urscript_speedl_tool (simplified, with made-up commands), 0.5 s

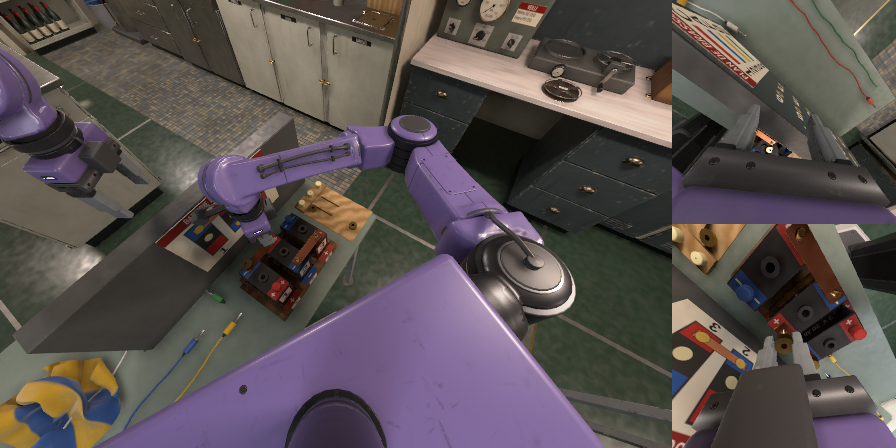R -173 498 234, 0 100 0, 45 0 -89, 25. L -384 343 245, 0 100 0, 2 0 100, 66. Base. Head -27 62. Camera 666, 0 88 47, 100 0 0

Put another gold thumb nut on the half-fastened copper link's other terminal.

right: speedl(in_tool([0.000, -0.002, 0.022, -0.01, 0.02, 0.00]), a=5)
right: rq_move(221)
left: speedl(in_tool([0.000, 0.000, 0.000, 0.00, 0.00, 0.00]), a=5)
left: rq_move(76)
set_base([0.000, 0.000, 0.000])
set_head([0.00, 0.00])
